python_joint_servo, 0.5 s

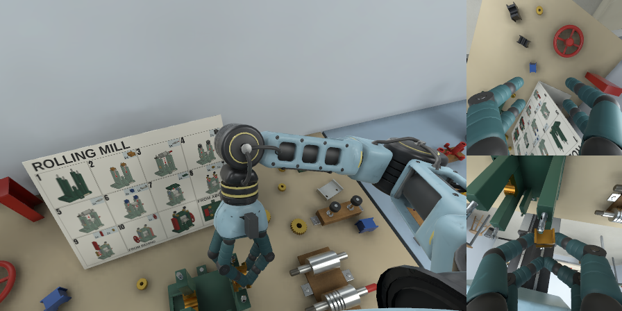R joints 54 37 -68 125 -72 100 -6, 206 -60 1052, -64 15 -75, 2 -98 -20, 20, tips 19 -17 130, 19 18 131, -19 5 126, -19 -5 126. L joints 112 99 -96 126 -84 105 58, 332 400 1130, 0 0 -100, 87 50 0, 57, tips 18 37 131, 19 -36 131, -19 -37 131, -19 37 131. Torso joints 792. Base. Camera 125 -20 1486, 60 -17 -78, -28 -96 0
right.servo_j([0.944, 0.645, -1.179, 2.189, -1.261, 1.739, -0.111])
right.gripper.move(0.020)
right.move_thumb(0.019, -0.017, 0.130)
right.move_index(0.019, 0.018, 0.131)
right.move_middle(-0.019, 0.005, 0.126)
right.move_ring(-0.019, -0.005, 0.126)
left.servo_j([1.953, 1.725, -1.679, 2.195, -1.459, 1.825, 1.011])
left.gripper.move(0.057)
left.move_thumb(0.018, 0.037, 0.131)
left.move_index(0.019, -0.036, 0.131)
left.move_middle(-0.019, -0.037, 0.131)
left.move_ring(-0.019, 0.037, 0.131)
torso.move(0.792)
base.move(0.000, 0.000, 0.000)

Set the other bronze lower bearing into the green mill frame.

right.servo_j([0.955, 0.589, -1.225, 2.144, -1.280, 1.768, -0.088])
right.gripper.move(0.005)
right.move_thumb(0.019, 0.010, 0.116)
right.move_index(0.019, -0.023, 0.103)
right.move_middle(-0.019, -0.020, 0.108)
right.move_ring(-0.019, 0.020, 0.108)
left.gripper.move(0.058)
left.move_thumb(0.019, 0.037, 0.131)
left.move_index(0.019, -0.037, 0.131)
